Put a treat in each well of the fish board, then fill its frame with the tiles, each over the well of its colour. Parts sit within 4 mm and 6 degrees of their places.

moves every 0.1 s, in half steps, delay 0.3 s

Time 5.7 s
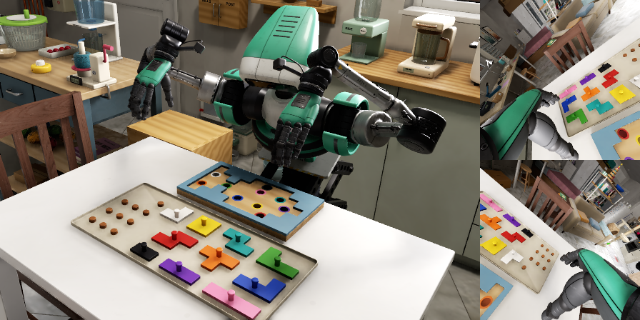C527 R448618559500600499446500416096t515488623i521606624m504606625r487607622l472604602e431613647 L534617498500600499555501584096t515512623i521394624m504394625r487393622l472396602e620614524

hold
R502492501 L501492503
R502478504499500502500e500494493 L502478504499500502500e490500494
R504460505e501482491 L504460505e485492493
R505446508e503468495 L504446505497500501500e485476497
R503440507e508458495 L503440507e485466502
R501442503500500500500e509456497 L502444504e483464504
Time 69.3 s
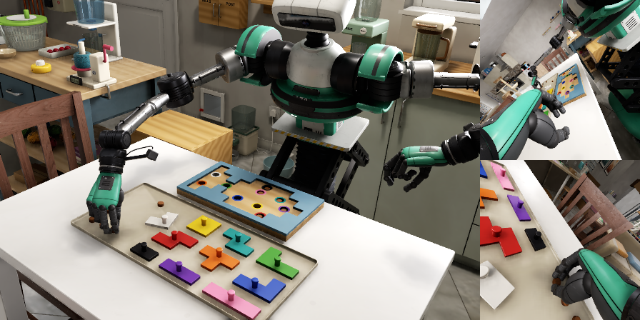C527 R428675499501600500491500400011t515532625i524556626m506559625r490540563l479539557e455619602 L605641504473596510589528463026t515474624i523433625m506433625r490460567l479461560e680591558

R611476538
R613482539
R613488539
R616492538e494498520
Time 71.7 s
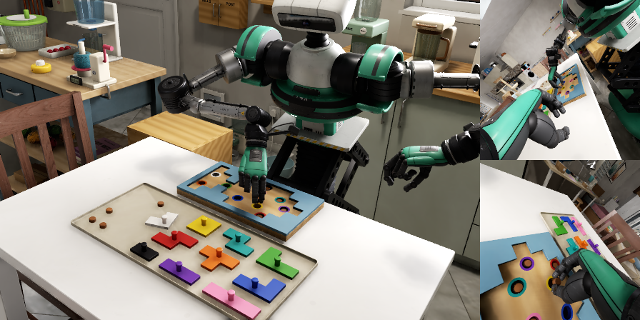C527 R521670530500600500491500400011t515532625i524556626m507560626r490541562l479540557e454625609 L606641504473596510589528463026t515474624i523433625m506433625r490460567l479461560e680591558

R500504500498502499500
R500510500
R502514501
R502514501t501503499i500499500m500498499
R502512501t500501500m500499500
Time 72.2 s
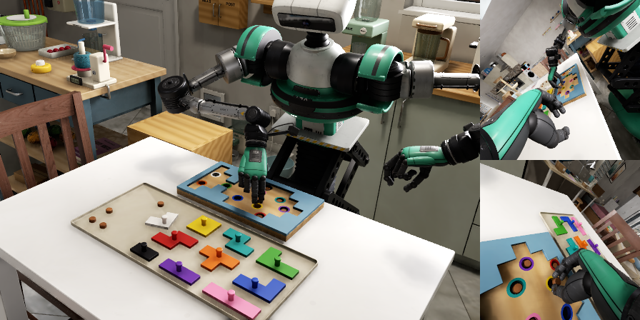C527 R520670530500600499491499400011t515532625i524556626m507560626r490541562l479540557e454625609 L606641504473596510589528463026t515474624i523433625m506433625r490460567l479461560e680591558

R500508500t500499500i500501500m500501500
Rt500499500m500502500
Rt500498500i500502500m500502500
Rt500498500i500503500m500503500
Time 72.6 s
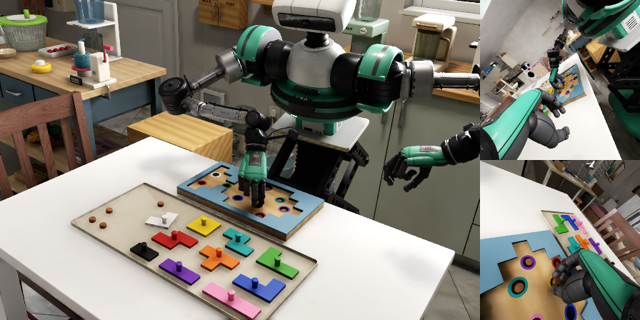C527 R521673530501600499490499400011t515532625i524556626m507560626r490541562l479540557e455627609 L606641504473596510589528463026t515474624i523433625m506433625r490460567l479461560e680591558

Rt500496500i500507500m500504500r500500501l500500501
Rt500499499m500502499r500500502
Rl500500502
R500496500r500500502
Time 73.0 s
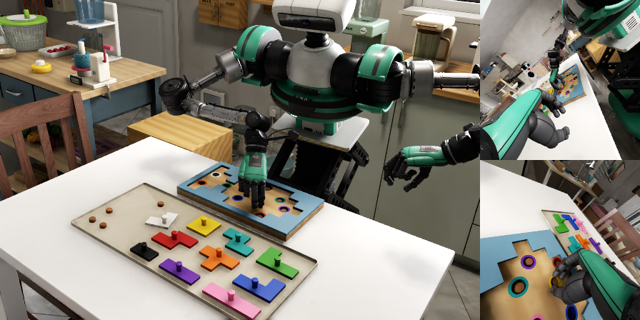C527 R520673530501600499490499400016t515530625i524558626m507563626r490541562l479540557e455627609 L606641504473596510589528463026t515474624i523433625m506433625r490460567l479461560e680591558

R500486500i500500499
R496474500t500498500i500503499m500502500r500499501l500499501
R477470499t500497500m500503500
R452470498
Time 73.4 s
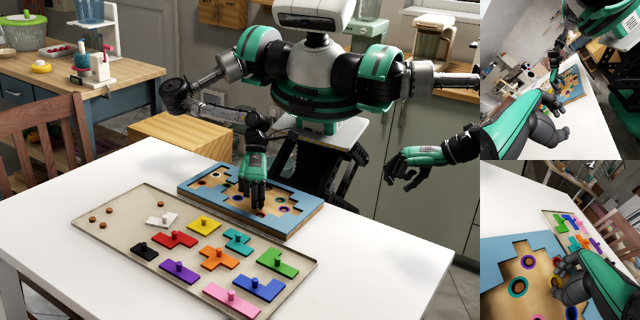C527 R520673530501600499490499400021t515529624i524564626m507565625r491541565l478540559e455627609 L606641504473596510589528463026t515474624i523433625m506433625r490460567l479461560e680591558

R421474494
R400478493l501500500e468464558
R391484492e470464562
R389488491e477470559
